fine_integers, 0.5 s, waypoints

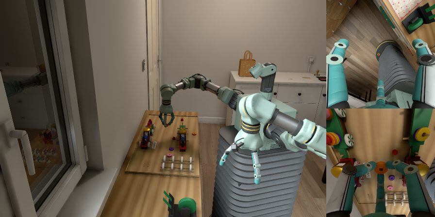R 432 -454 906, 1 0 -100, -59 81 -1, 26, tips 0 -20 146, 19 11 146, -18 11 146. L 362 398 1132, 0 0 -100, 85 -52 0, 142, tips 0 82 147, 71 -41 147, -71 -41 147. Base. Camera 849 1094 1697, -23 -89 -39, -97 25 0
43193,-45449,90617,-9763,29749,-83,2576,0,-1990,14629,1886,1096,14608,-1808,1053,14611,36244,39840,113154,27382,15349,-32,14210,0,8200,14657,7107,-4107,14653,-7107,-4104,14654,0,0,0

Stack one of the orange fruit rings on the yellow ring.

42245,-46024,90511,-9705,29864,-20,1135,0,-955,14225,603,347,14030,-519,304,14018,36389,39837,113129,27391,15351,-44,14210,0,8202,14656,7108,-4108,14652,-7109,-4105,14653,2,-2,-1
